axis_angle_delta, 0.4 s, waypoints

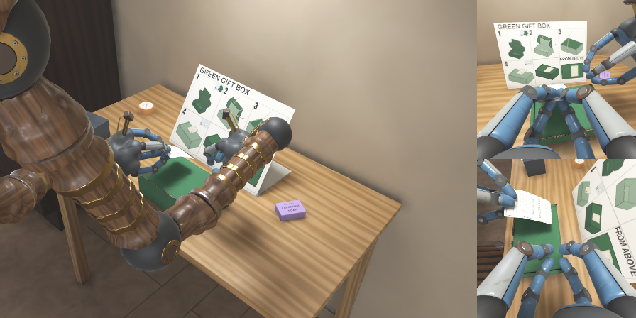R 695 -69 155, 10 67 -73, 63 -61 -48, 22, tips 0 -20 179, 21 0 179, 0 21 179, -21 0 179. L 607 68 181, 92 -18 -34, 10 -74 66, 3, tips 0 12 177, 12 1 177, 0 -10 176, -11 0 177. Base. Camera -106 -717 943, 65 47 -60, 62 -78 7

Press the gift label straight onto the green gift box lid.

right position: 0.0 0.0 0.0; rotation: -0.95 -0.20 0.24 0.1; gripper: 2.1; thumb: 0.0 0.0 0.0; index: 0.1 0.0 0.0; middle: 0.0 0.0 0.0; ring: 0.0 -0.1 0.0
left position: 0.6 -4.5 -1.1; rotation: 0.07 0.06 -1.00 1.0; gripper: 0.0; thumb: 0.0 -0.5 -0.3; index: -0.3 -0.1 -0.1; middle: -0.2 1.0 -0.6; ring: 0.7 -0.1 -0.4
